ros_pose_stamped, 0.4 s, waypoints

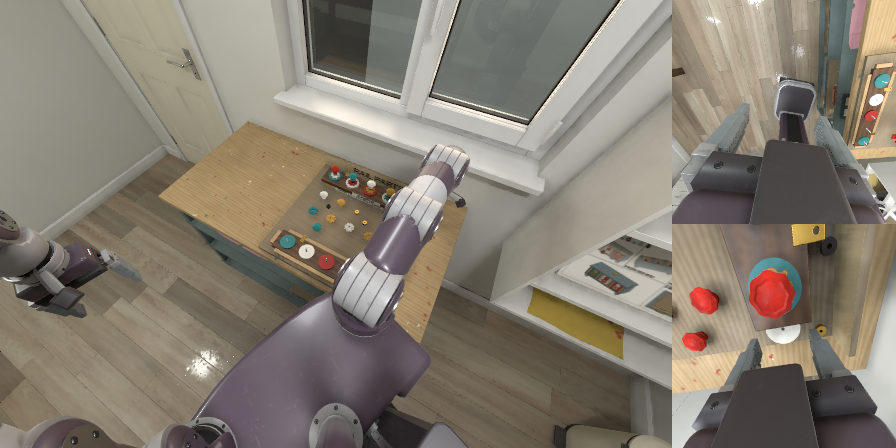R 175 -699 76, 1 1 -100, 31 -95 0, 69. L 415 176 395, 0 0 -100, 0 -100 0, 94. Base. Head -43 57. Camera -8 -50 887, 40 -36 -84, -68 -73 0
right_pose: {position: {x: 0.1754, y: -0.6985, z: 0.0764}, orientation: {x: -0.988, y: -0.157, z: -0.005, w: 0.002}}
right_gripper: {position: 0.0689}
left_pose: {position: {x: 0.4146, y: 0.1764, z: 0.3949}, orientation: {x: -1.000, y: 0.000, z: 0.001, w: 0.000}}
left_gripper: {position: 0.0940}
base: {forward: 0.0000, left: 0.0000, turn_left: 0.000}
head: {pan: -0.745, tilt: 1.001}

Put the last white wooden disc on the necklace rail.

right_pose: {position: {x: 0.1747, y: -0.6973, z: 0.0319}, orientation: {x: -0.988, y: -0.157, z: -0.005, w: 0.000}}
left_pose: {position: {x: 0.4145, y: 0.1760, z: 0.3949}, orientation: {x: -1.000, y: 0.000, z: 0.000, w: 0.000}}
